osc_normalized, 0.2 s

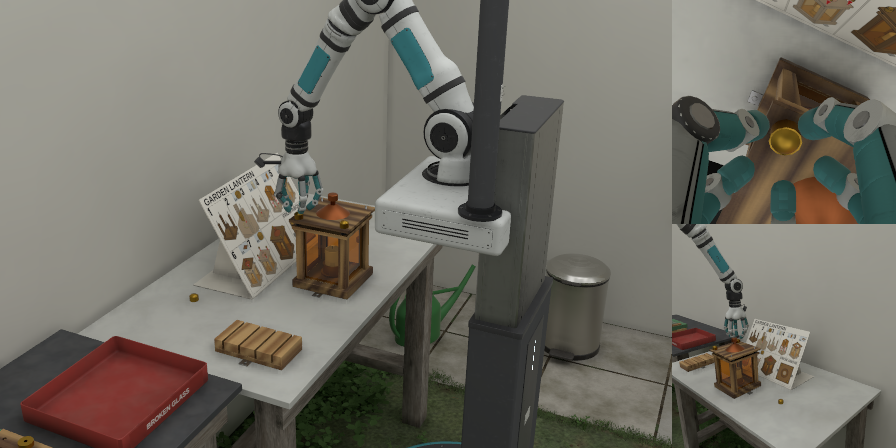R 507 -58 244, 0 1 -100, -49 -87 0, 42, tips 0 -29 147, 28 -9 147, 17 23 147, -17 23 147, -28 -9 147. Base. Camera -486 1676 1073, 41 -81 -41, -89 -45 -1

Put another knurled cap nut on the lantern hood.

[0.106, 0.099, 0.173, 0.000, -0.001, 0.372, 0.37, 0.000, 0.000, 0.000, 0.000, 0.000, 0.000, 0.000, 0.000, 0.000, 0.000, 0.000, 0.000, 0.000, 0.000, 0.000, 0.000, 0.000, 0.000]
